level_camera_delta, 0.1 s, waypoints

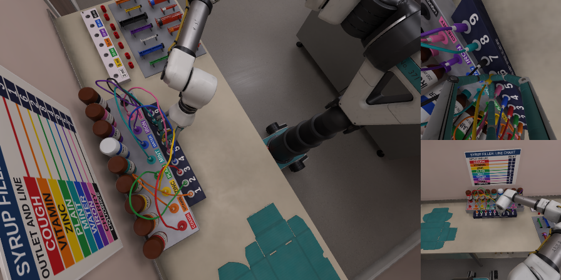R -120 717 197, -43 86 -26, 81 24 -53, 9, tips 0 -12 198, 5 3 197, -11 9 199. Base. Camera 784, 6 96 26, 100 -7 0

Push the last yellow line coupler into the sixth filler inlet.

R494489495500500500517t500493502i511507503m495500501 B500500500
